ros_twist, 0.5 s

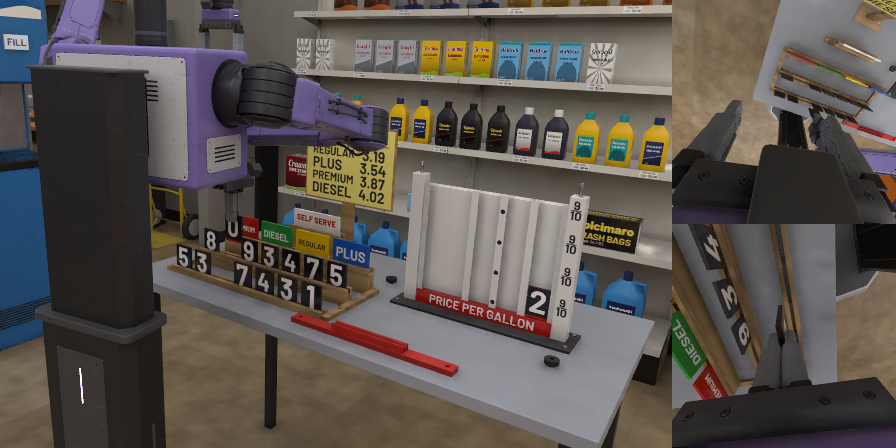R 325 3 184, 1 1 -100, -98 18 0, 5. L 530 181 563, 0 0 -100, 0 -100 0, 94. Base. Camera -872 -810 558, 88 39 -26, 42 -91 4

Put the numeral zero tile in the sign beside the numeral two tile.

right_twist: {linear: {x: 0.043, y: -0.197, z: 0.126}, angular: {x: 0.00, y: 0.00, z: 0.00}}
right_gripper: {position: 0.006}
left_twist: {linear: {x: 0.000, y: 0.000, z: 0.000}, angular: {x: 0.00, y: 0.00, z: 0.00}}
left_gripper: {position: 0.094}
cmd_vel: {linear: {x: 0.000, y: 0.000}, angular: {z: 0.000}}
